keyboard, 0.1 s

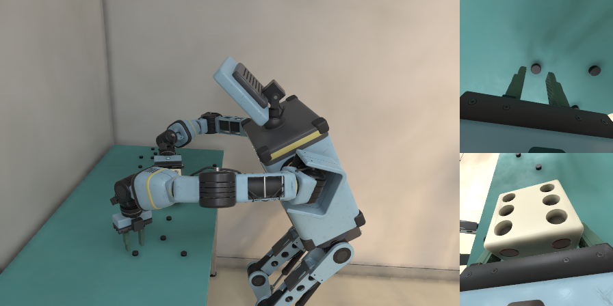R -214 702 1314, 15 64 -75, -98 0 -19, 100. L -274 746 976, 1 100 0, 78 -1 62, 36. Base. Camera 786, 2 39 92, 100 -5 0

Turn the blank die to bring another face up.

R> f3 k4 l1 x15
